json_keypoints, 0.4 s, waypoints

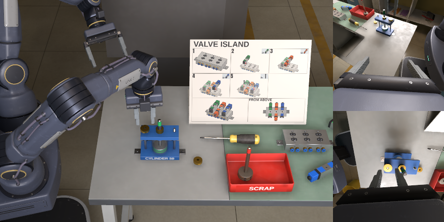R 466 -103 951, 1 0 -100, 99 -14 0, 37. L 410 210 978, 16 -74 -65, -98 -16 -6, 110. Base. Camera 245 -1216 2037, 19 71 -68, 97 -26 0
{"right": {"points": [465.7, -103.6, 1071.1, 437.9, -99.5, 951.0, 494.6, -107.3, 951.3]}, "left": {"points": [390.5, 299.1, 1056.9, 345.9, 199.9, 974.6, 473.9, 221.0, 982.3]}, "base": [0.0, 0.0, 0.000]}

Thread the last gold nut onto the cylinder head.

{"right": {"points": [511.5, -125.6, 1151.1, 480.6, -136.2, 1031.0, 543.5, -115.7, 1031.3]}, "left": {"points": [390.5, 299.0, 1056.9, 346.0, 199.8, 974.5, 474.0, 220.9, 982.4]}}
